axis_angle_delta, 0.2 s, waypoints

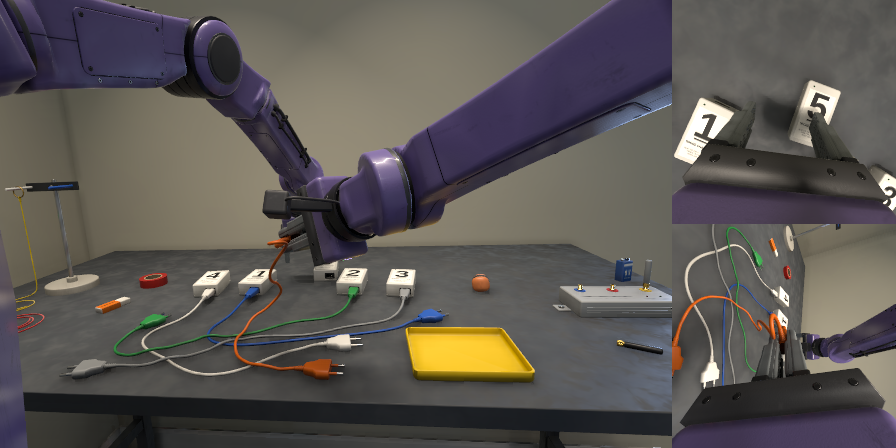R 417 285 179, 6 93 -37, 6 37 93, 10. L 642 559 60, 24 33 -91, 81 -59 0, 76. Camera 136 -117 287, 66 73 -18, 74 -67 -4

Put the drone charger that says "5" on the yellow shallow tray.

right position: 0.0 0.0 0.0; gripper: 0.0
left position: 0.1 -0.1 0.0; rotation: 0.44 -0.36 -0.82 0.6
